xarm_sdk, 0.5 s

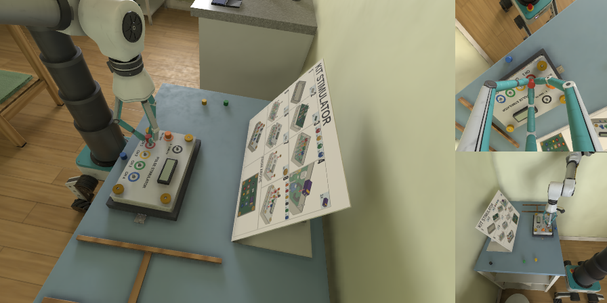R 386 -253 84, 0 -1 -100, 91 41 0, 12, tips 0 -12 199, 11 7 199, -11 6 199. Base. Camera 627 -631 557, -4 62 -78, 98 16 8
arm.set_servo_cartesian([386.0, -252.8, 84.0, -179.9, 0.3, 114.4])
arm.set_gripper_position(61)
arm.move_thumb(0.0, -12.2, 198.6)
arm.move_index(11.2, 6.5, 199.1)
arm.move_middle(-11.1, 6.4, 199.0)
base.move(0.0, 0.0, 0.0)

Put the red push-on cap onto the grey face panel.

arm.set_servo_cartesian([385.2, -252.8, 75.7, -179.5, -0.1, 114.5])
arm.set_gripper_position(1)
arm.move_thumb(0.0, -1.0, 195.1)
arm.move_index(-4.8, -2.8, 192.0)
arm.move_middle(5.8, -2.6, 192.0)
base.move(0.2, -0.2, 0.0)
